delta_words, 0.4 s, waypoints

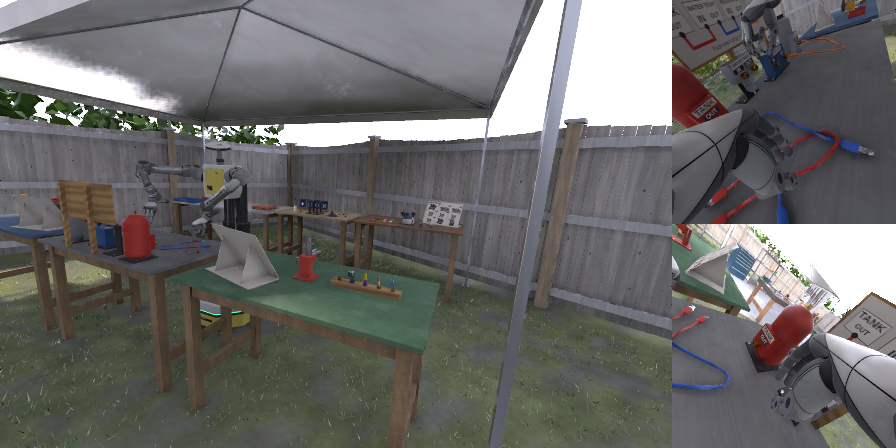R -1293 404 1947, 2 96 -28, 29 -27 -92, 23, tips 15 31 134, 26 70 135, 7 71 135, -11 43 71. L -980 500 1995, -6 98 20, 94 -2 35, 24, tips 15 -31 134, 26 -71 136, 7 -71 135, -11 -43 71. Base. Camera 586, 1 19 98, 100 -4 0

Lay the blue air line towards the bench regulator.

R right 44 down 50 near 30 tipaway 12 ccw 22 tipright 4 close 1t500500500i500500500r500500500 L right 1 close 1t500501500i500500500m500500500r500499500 B500500500
